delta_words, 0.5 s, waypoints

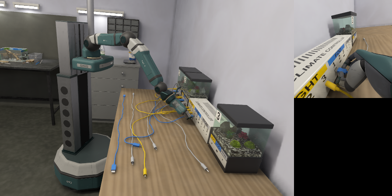R 282 463 968, 73 67 12, 13 4 -99, 5, tips 18 32 107, 19 58 109, 7 46 62. Base. Camera 491, 3 35 94, 100 -8 0

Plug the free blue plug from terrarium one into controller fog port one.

R right 7 up 1 tipaway 0 close 5t501518489i504480487m500499501 B500500500
